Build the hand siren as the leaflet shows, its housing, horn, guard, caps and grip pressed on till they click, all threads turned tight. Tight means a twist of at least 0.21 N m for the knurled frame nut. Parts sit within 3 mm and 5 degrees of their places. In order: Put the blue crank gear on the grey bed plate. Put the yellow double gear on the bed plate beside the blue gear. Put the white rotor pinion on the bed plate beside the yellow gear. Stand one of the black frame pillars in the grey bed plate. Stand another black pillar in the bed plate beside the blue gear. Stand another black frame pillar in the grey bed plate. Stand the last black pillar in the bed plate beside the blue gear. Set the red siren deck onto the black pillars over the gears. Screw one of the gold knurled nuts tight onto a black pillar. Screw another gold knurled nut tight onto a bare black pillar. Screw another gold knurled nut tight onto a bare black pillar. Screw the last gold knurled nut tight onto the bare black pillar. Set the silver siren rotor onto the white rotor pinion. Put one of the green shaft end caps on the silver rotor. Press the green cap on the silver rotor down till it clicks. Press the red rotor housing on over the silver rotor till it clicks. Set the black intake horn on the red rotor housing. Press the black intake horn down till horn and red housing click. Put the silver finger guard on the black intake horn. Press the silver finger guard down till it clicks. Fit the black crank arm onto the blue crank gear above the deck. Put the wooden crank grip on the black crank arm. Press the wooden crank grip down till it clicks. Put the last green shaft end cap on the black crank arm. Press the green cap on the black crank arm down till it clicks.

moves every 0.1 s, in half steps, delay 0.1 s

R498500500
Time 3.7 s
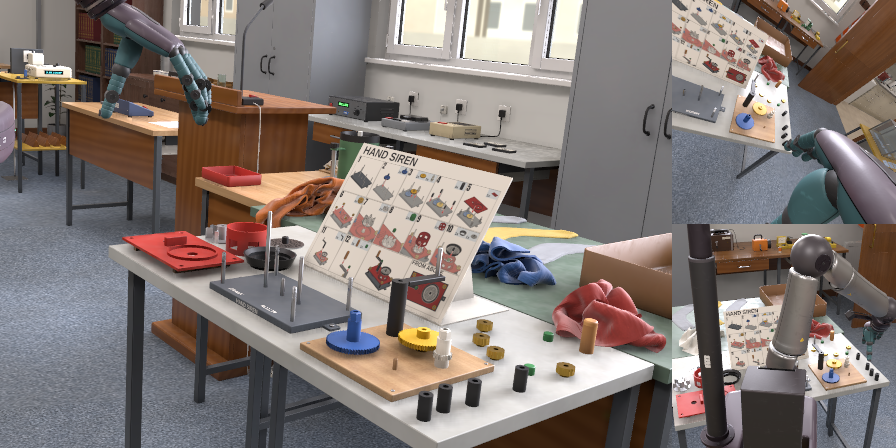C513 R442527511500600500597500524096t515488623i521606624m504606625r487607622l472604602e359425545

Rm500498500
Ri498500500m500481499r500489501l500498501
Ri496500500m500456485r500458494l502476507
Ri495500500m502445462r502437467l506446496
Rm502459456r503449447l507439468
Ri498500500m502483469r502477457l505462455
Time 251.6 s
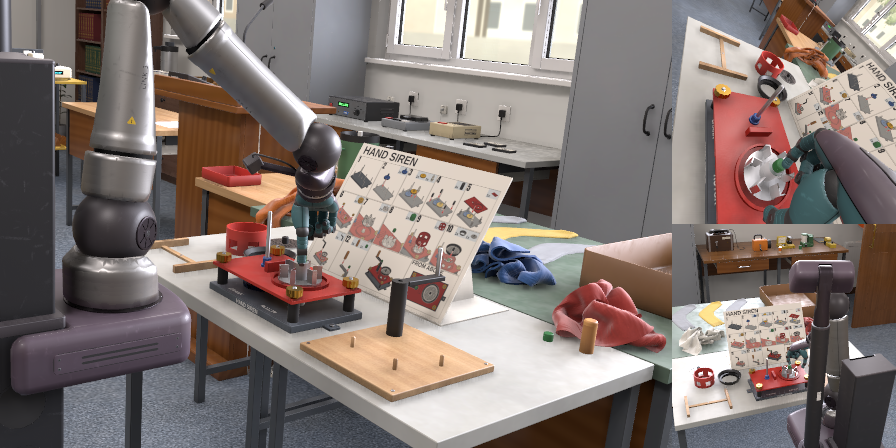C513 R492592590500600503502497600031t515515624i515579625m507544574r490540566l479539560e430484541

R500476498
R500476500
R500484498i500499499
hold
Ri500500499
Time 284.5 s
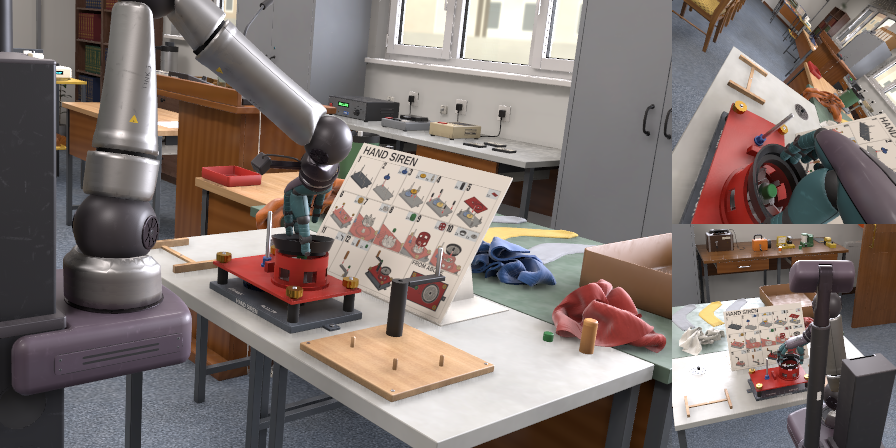C513 R489587596506599514469488594076t516499626i521588627m504593625r487603622l472593608e430486548

Ri500499500r500499500
Rr500499500
Rr500499500
R497500504r500499500
Rr500499500
Rr500499500
Rr500498500
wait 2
Rr500498500
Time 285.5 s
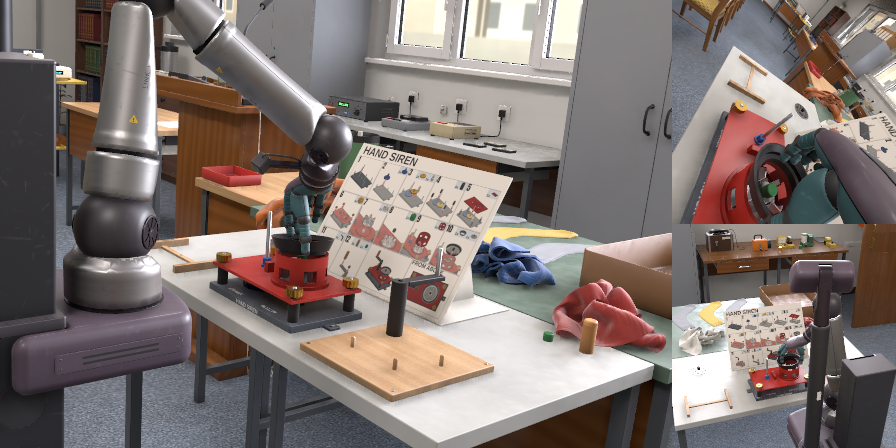C513 R489586596506599514469489594074t516501626i521587627m504592625r488597622l472593608e430486548

hold
hold
Rr500498500
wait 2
Rr500498500
hold
Rr500498500
Rr500498500
hold
Rr500498500
Rr500498500
hold
R499500504510500501500r500498500
R499502506518500500500
R499502506526500501500r500498500
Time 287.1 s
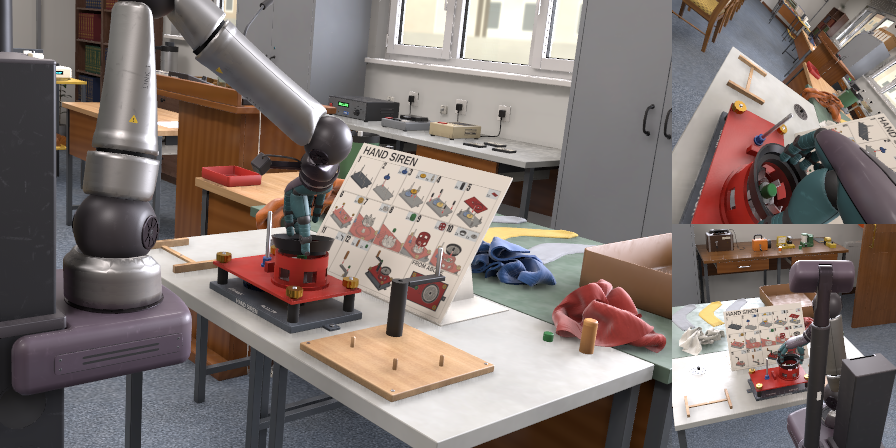C513 R489586596506598518469485594074t516500625i521587627m504592625r488591622l472593608e431486548

R499502508528500500500r500498500
R499502510530500500500
R499504510528500500500r499500500
R499508510522498499500r500501500
R500514502t500506500m500499500r500499500l500498501
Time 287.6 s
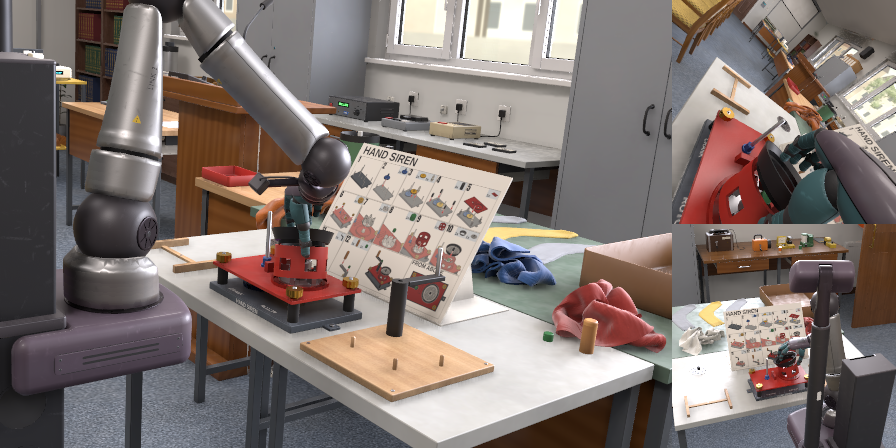C513 R490587598506593536469467589072t516502626i521587627m504592625r487589622l472593608e435487552

R500514500t499503500i500502499r500499500
R500512498
R501506496r500499500
R501502494
R501502496500500500500t500506500i500499500m500499500l500498500
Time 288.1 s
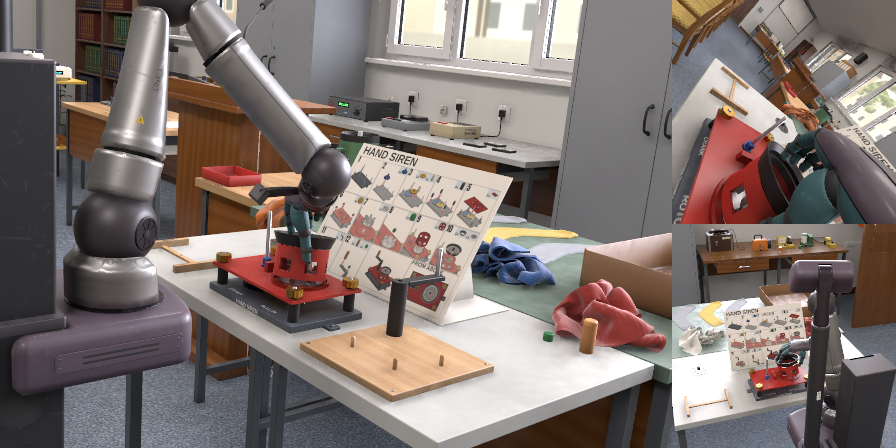C513 R490588597506592538469466589074t515501625i521589626m504592625r488588622l472591609e437488554

R500504498498500500500r500499500
R498504502494500499500l500499500
R497506504489500495500t500505500i500498500m500498500l500499500
R495506509483500494500i500498500r500499500
R495506509481500492500t500506500
